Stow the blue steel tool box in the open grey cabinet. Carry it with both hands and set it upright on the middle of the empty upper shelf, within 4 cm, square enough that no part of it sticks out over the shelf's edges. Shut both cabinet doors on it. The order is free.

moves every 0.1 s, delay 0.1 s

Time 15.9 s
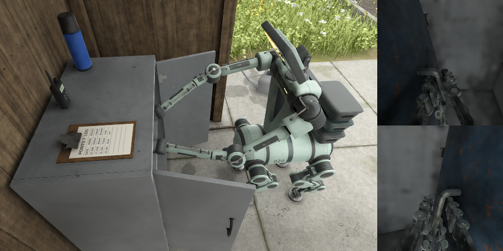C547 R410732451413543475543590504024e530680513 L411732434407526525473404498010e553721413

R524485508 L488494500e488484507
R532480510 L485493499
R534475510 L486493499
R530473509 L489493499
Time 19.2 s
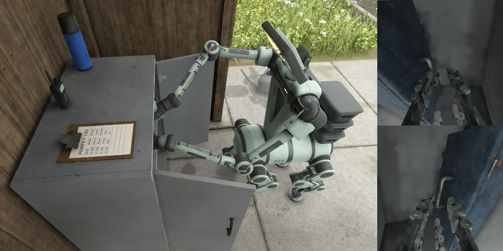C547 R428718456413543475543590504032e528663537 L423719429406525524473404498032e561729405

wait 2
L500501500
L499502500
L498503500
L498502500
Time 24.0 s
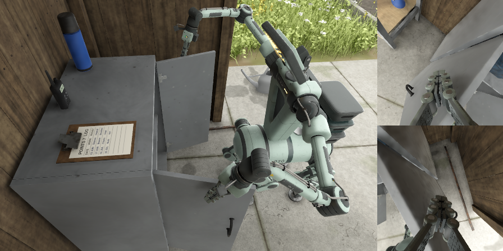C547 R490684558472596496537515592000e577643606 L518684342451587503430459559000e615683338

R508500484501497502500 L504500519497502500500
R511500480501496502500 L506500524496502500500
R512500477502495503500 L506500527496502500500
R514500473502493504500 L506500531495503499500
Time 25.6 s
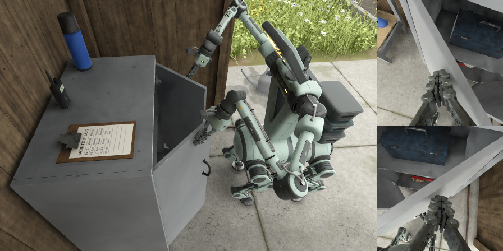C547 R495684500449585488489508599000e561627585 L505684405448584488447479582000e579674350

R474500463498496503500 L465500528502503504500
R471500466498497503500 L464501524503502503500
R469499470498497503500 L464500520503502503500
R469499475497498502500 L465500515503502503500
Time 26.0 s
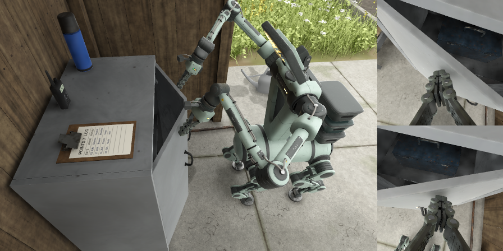C547 R484684486447583484484509598000e553627575 L492684415444583492450475583000e570673357

R470500480497499501500e486503480 L467500512504502503500
R472500484e489503482 L470501509504502503500
R474500488498500501500e490504484 L473501505503501503500
R476500491498500501500 L475501503503501503500
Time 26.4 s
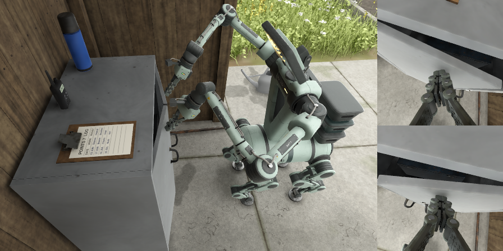C547 R472684477447582480482512598000e546628564 L478684421441581497453469583000e562674363

R480499493498500501500 L478499502503501503500
R484499495 L482500500503500502500
R487500496499500500500 L486500501
R492500497 L492500501501500501500
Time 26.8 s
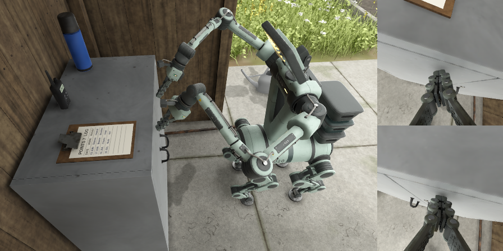C547 R464684474446582479482514597000e542631559 L469684421439579500455465582000e559675367

hold
hold
R506497500499500502540 L507497501501501501540
R519493503499500502540 L521493501501501501540
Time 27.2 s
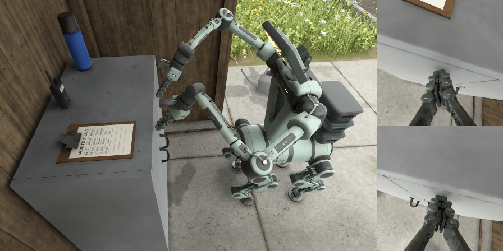C547 R464684474447582479483514598000e542631558 L469684422439579501455464582000e559675367

R533489509500499501540e515488520 L534490497500500501540
R536486513500499500540e519487523 L537487494500500501540
R533487515500500500540e518490522 L535487492500500500540
R528487515500500499540 L531487491500500499540
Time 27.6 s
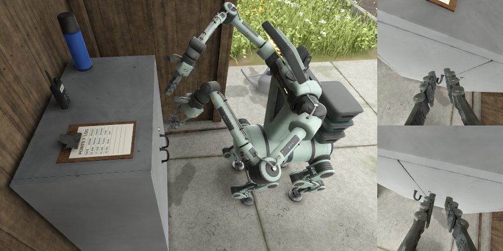C547 R477679478446581478482515597029e548627566 L483679420438578502456463582026e564674361

R522488514500500499540 L525487491500500499540
R517491511500500499540 L519490492500500499540
R509495506500500499540 L510495495500500499540
R502498502501500500537 L503499498500500499540
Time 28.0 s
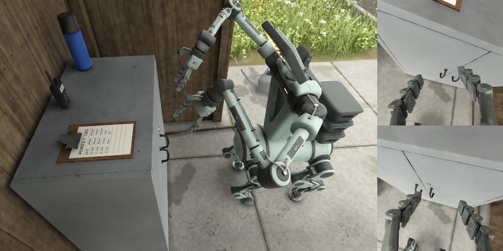C547 R486674483446581477482515597086e554625574 L493674417438579502456463582082e570672356

L500501499500500500527
R500500500 L500500500
hold
hold
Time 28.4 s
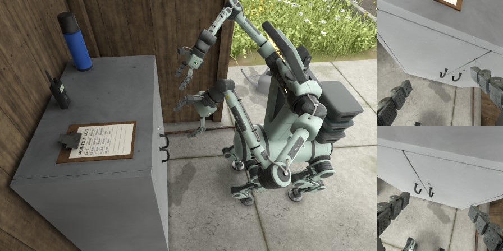C547 R486674483446581478482514597116e554625574 L493674416438579502456463582116e571672356

hold
hold
hold
hold
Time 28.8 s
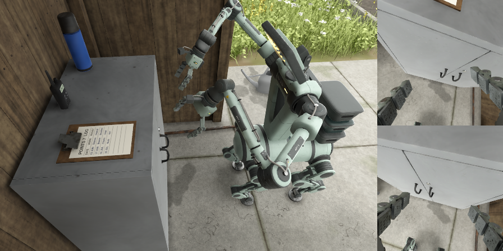C547 R486674483446581478482514597116e554625574 L493674416438579502456463582116e571672356

hold
hold
hold
hold
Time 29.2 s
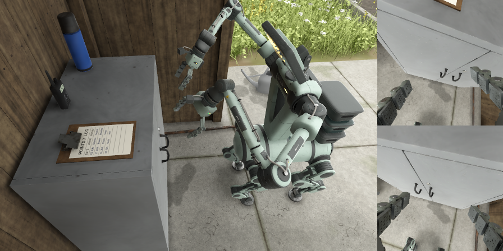C547 R486674483446581478482514597116e554625574 L493674416438579502456463582116e571672356

done
